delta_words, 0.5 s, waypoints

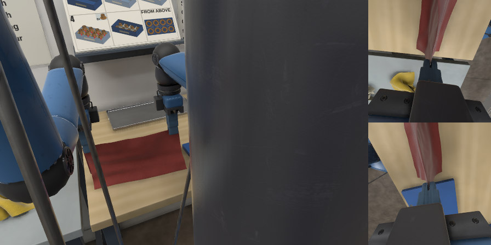R -54 372 662, 0 100 0, -33 0 94, 2. L -290 373 582, 0 100 0, 32 0 -95, 2. Base. Camera 500, -2 47 88, 100 5 0

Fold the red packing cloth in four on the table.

R right 18 up 25 near 9 cw 11 close 2 L right 8 up 26 away 40 cw 11 close 2
